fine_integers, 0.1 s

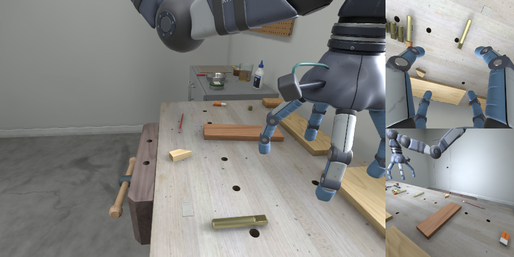R 389 -318 187, 0 0 -100, 41 91 0, 131, tips 0 -73 147, 73 0 147, 0 73 147, -73 0 147. Base. Camera 185 -559 366, 6 88 -47, 100 -6 2
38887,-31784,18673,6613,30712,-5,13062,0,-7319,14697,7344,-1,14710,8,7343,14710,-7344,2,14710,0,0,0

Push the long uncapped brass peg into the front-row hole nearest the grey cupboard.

38416,-31395,18074,12138,28977,-4,11663,0,-6787,14696,6250,-1,14709,8,6299,14709,-6251,2,14708,-13,-7,0
